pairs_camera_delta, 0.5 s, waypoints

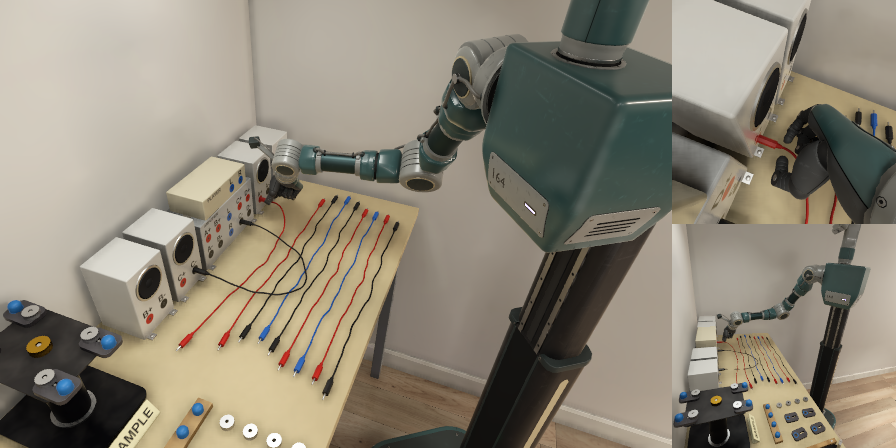R -182 -65 1282, -46 73 50, 34 -38 86, 10, tips 16 29 106, 18 64 108, 7 43 66, -10 42 58, -22 41 53. Base. Camera 776, 4 -80 -60

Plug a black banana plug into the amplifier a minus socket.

position x=+35 y=+54 z=-106 rotation rx=+4.3 ry=-19.9 rz=-14.7 grip=-1 thumb thumb_x=+1 thumb_y=+0 thumb_z=+0 index index_x=+0 index_y=+2 index_z=+0 middle middle_x=-1 middle_y=+0 middle_z=+8 ring ring_x=+1 ring_y=-1 ring_z=+5 little little_x=+0 little_y=-1 little_z=+5 | base forward=+0 left=+0 turn_left=+0.0
